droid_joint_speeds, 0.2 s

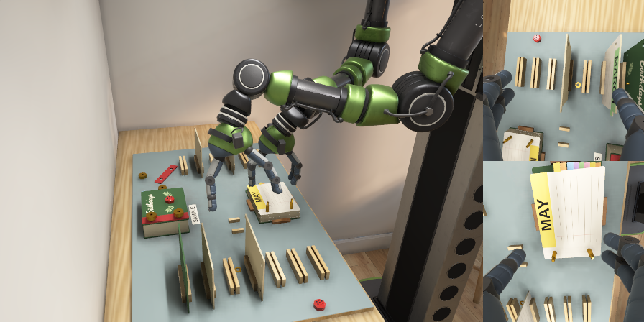R joints -39 -4 96 150 62 45, 431 -5 933, 2 -5 -100, -100 -1 -2, 93, tips 0 -55 145, 12 55 146, -12 54 146. L joints -17 12 89 151 78 5, 554 185 1022, -17 45 -88, 98 0 -19, 120, tips 0 69 146, 12 -68 147, -12 -68 147. Torso joints 817. Base. Camera 726 867 1484, -21 -85 -48, -97 23 1

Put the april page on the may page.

[0.46, 0.04, 0.13, 0.09, 0.09, -0.67, 0.44, 0.000, 0.036, -0.001, 0.000, -0.039, -0.001, 0.000, -0.037, -0.001, -0.10, -0.18, 0.22, 0.08, -0.05, 0.17, 0.04, 0.000, 0.000, 0.000, 0.000, 0.000, 0.000, 0.000, 0.000, 0.000, 0.000, 0.000, 0.000, 0.00]
